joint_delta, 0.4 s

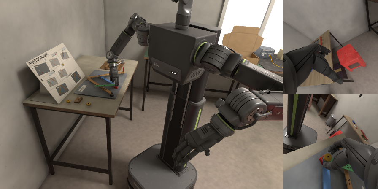R joints 79 123 -135 101 139 -49 -128, 94 -476 45, 0 1 -100, 43 90 0, 35, tips 13 15 105, 20 63 105, 5 63 105, -9 34 55, -18 33 50. L joints 131 104 -124 124 91 -63 -8, 397 371 279, 0 0 -100, -87 50 0, 81, tips 13 10 103, 18 -89 104, 3 -90 105, -11 -90 102, -24 -88 86. Torso joints 751. Base. Camera 765 539 699, -58 -63 -52, -76 65 6

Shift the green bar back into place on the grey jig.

R427532620569480475569499t500500500i500501500r500500500l500500500 B500500500
